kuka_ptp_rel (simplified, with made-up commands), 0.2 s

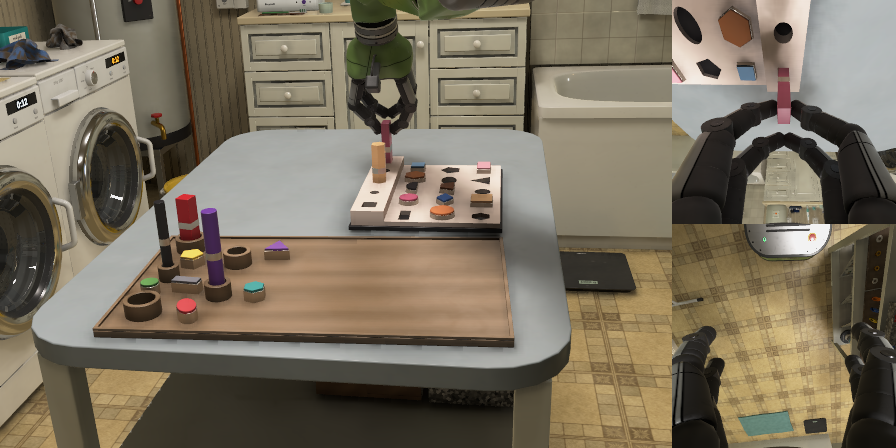R joints -29 -39 92 58 124 143 63, 387 -27 127, 0 0 -100, 0 100 0, 126, tips 18 -74 147, 18 74 147, -18 74 147, -18 -74 147. L joints 40 40 26 26 38 -84 -99, 636 586 91, 42 6 -91, -14 99 0, 7, tips 19 11 147, 18 -12 146, -18 -5 146, -18 6 145. Torso joints 785. Base. Camera -523 235 401, 87 33 -37, 34 -94 -5

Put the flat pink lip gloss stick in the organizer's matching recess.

L: PTP_REL {A1 -0.04, A2 0.25, A3 -0.40, A4 -0.16, A5 -0.12, A6 0.39, A7 -0.18}
L: GRIP(0.0)
